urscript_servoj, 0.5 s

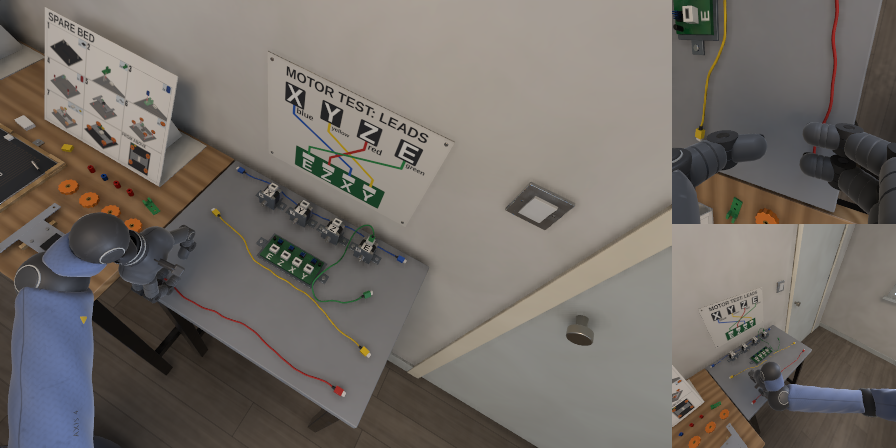R joints 13 17 -37 110 62 -100 159, 705 -155 76, 33 -2 -94, -94 3 -33, 30, tips 0 -27 159, 15 26 160, -15 26 160. Torso joints 943. Base. Camera 493 -522 838, 54 12 -83, 43 -89 15
servoj([0.2346, 0.3035, -0.6444, 1.9150, 1.0835, -1.7496, 2.7760])
rq_move(205)
set_thumb([0.000, -0.027, 0.159])
set_index([0.015, 0.026, 0.160])
set_middle([-0.015, 0.026, 0.160])
set_torso([0.943])
set_base([0.000, 0.000, 0.0000])

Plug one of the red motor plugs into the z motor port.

servoj([0.2944, 0.2608, -0.7161, 1.7945, 1.0441, -1.9125, 2.8723])
rq_move(204)
set_base([0.000, 0.000, -0.0003])
